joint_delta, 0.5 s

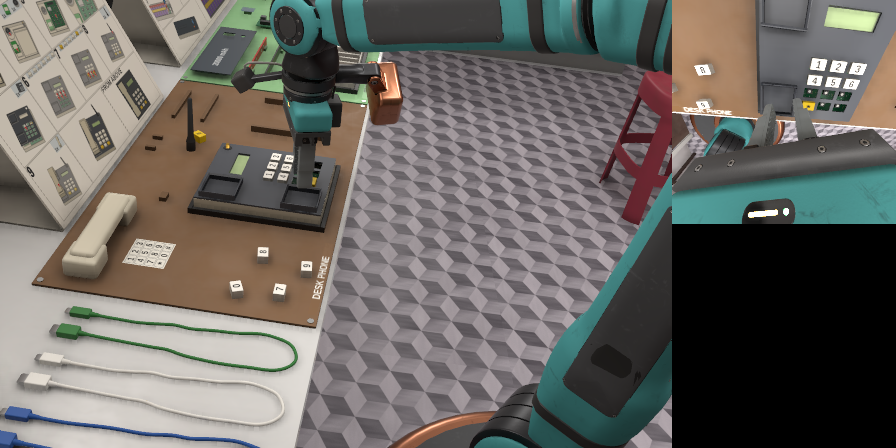R joints 13 -15 124 0 71 129, 476 -96 66, 0 -1 -100, 62 -79 1, 26. Camera 49 745 635, 33 -75 -57, -89 -45 8

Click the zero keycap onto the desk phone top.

R373478518502502187500
